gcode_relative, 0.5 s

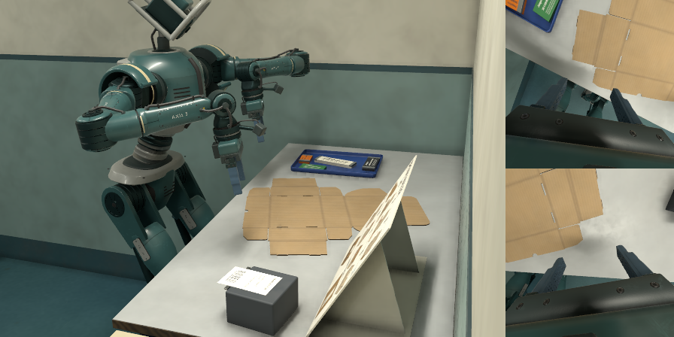R 445 -295 176, 16 6 -98, 40 -91 1, 91. L 303 117 177, 16 7 -98, 41 -91 0, 78. Base. Camera 1123 -1504 699, -44 83 -33, 89 46 -3

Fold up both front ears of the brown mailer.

T1 G91 G1 X12.4 Y10.0 Z-56.8 A0.2 B0.4 C0.4 S28.8
T2 G91 G1 X-0.7 Y-3.0 Z-58.0 A0.0 B-0.1 C0.4 S15.3
